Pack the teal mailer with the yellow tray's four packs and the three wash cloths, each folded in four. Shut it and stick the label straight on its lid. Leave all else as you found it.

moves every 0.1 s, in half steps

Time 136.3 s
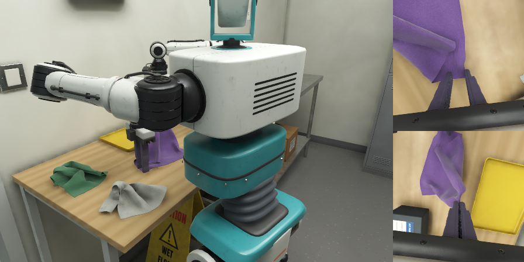C523 R465600532500600500418500557002e540534539 L452635480500600500564500423028e415539421

L499506498499500498494
hold
hold
hold
L500506497500498500494
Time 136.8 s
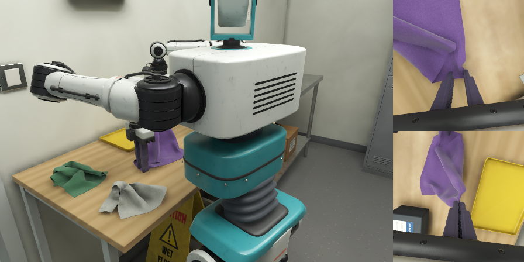C523 R465600532500600500418500557002e540534539 L452635480500600500564500423023e415539421

hold
hold
hold
L500506497498500501494
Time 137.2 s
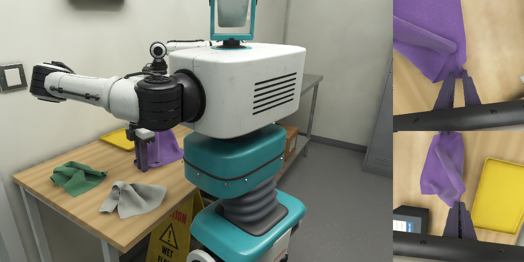C523 R465600532500600500418500557002e540534539 L452635480500600501565500424012e415539421

hold
hold
L500506497499500498500
L500506497499500498496
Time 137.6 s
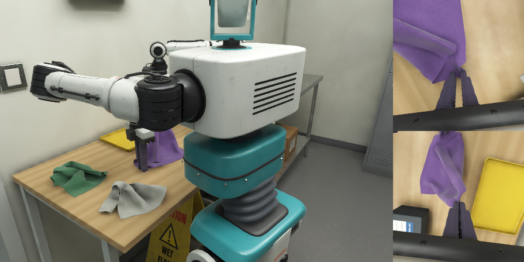C523 R465600532500600500418500557002e540534539 L452635480500600500565500424012e415539421

hold
hold
hold
L500506497500500500495
hold
